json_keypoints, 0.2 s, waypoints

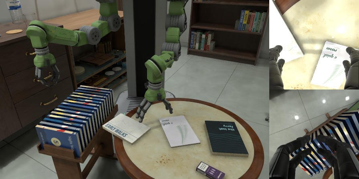R 476 -410 662, 0 0 -100, -75 67 0, 14, tips 18 -16 146, 18 15 146, -18 15 147, -18 -15 147. L 501 116 524, 1 -1 -100, -55 84 -1, 126, tips 18 82 142, 18 -81 142, -18 -82 142, -18 82 142. Base. Camera 1370 187 1150, -86 -16 -49, -17 99 -4
{"right": {"points": [476.3, -409.6, 782.0, 489.1, -421.2, 662.1, 463.5, -398.3, 662.0], "thumb": [18.4, -15.5, 146.4], "index": [18.4, 14.8, 146.2], "middle": [-18.4, 14.9, 146.6], "ring": [-18.4, -14.9, 146.6]}, "left": {"points": [499.7, 117.1, 643.6, 460.6, 177.2, 522.8, 540.6, 54.9, 524.4], "thumb": [18.4, 81.7, 141.9], "index": [18.4, -81.3, 142.4], "middle": [-18.4, -81.5, 141.9], "ring": [-18.4, 81.6, 142.3]}, "base": [0.0, 0.0, 0.000]}

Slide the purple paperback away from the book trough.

{"right": {"points": [476.0, -408.3, 782.3, 489.0, -420.4, 662.4, 463.3, -397.3, 662.2], "thumb": [18.4, -14.8, 146.0], "index": [18.4, 15.2, 146.3], "middle": [-18.4, 15.3, 146.7], "ring": [-18.4, -15.3, 146.7]}, "left": {"points": [492.7, 169.5, 640.5, 462.0, 236.0, 520.6, 522.9, 103.2, 520.3], "thumb": [18.4, 81.5, 142.5], "index": [18.4, -81.2, 142.2], "middle": [-18.4, -81.1, 142.2], "ring": [-18.4, 81.9, 142.1]}, "base": [0.1, 0.1, -0.001]}
